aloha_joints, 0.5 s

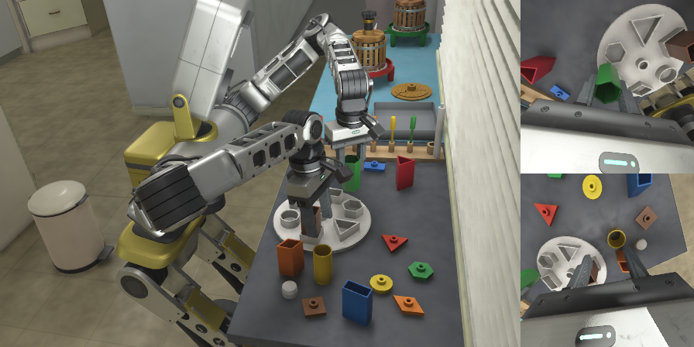R joints 138 37 -111 115 -60 84 -98, 367 -132 132, 13 -4 -99, -21 -98 1, 56. L joints 131 28 -110 104 126 -85 13, 383 89 122, -1 0 -100, -80 -59 1, 37. Torso joints 221. Base. Camera 586 -871 765, -34 76 -55, 93 35 -10
[2.290, 0.495, -1.916, 1.809, 2.192, -1.480, 0.235, 0.34, 2.404, 0.651, -1.938, 2.015, -1.053, 1.466, -1.712, 0.51, 0.221, 0.000, 0.000, 0.000]

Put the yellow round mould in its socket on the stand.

[2.212, 0.388, -1.892, 1.738, 2.151, -1.448, 0.132, 0.29, 2.314, 0.705, -1.993, 1.941, -1.028, 1.491, -1.758, 0.51, 0.222, 0.000, 0.000, 0.000]
